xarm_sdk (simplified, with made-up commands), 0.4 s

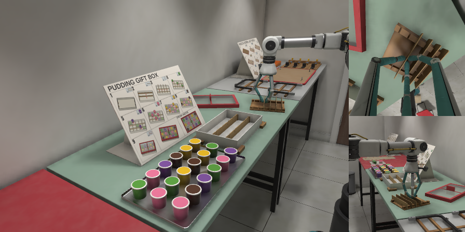R 448 -478 33, 0 0 -100, -98 -21 0, 8, tips 0 -11 199, 9 5 198, -8 5 198. Base. Camera 157 882 482, 50 -78 -37, -85 -52 -4
arm.set_servo_cartesian([448.0, -478.4, 33.2, -180.0, -0.1, -78.2])
arm.set_gripper_position(40)
arm.move_thumb(0.0, -11.5, 198.5)
arm.move_index(8.6, 5.4, 198.3)
arm.move_middle(-8.4, 5.0, 198.2)
base.move(0.0, 0.0, 0.0)

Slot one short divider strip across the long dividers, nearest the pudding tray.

arm.set_servo_cartesian([448.1, -478.4, 32.8, -179.9, -0.2, -78.2])
arm.set_gripper_position(30)
arm.move_thumb(0.0, -13.7, 199.3)
arm.move_index(5.8, 3.3, 199.8)
arm.move_middle(-6.7, 3.6, 199.8)
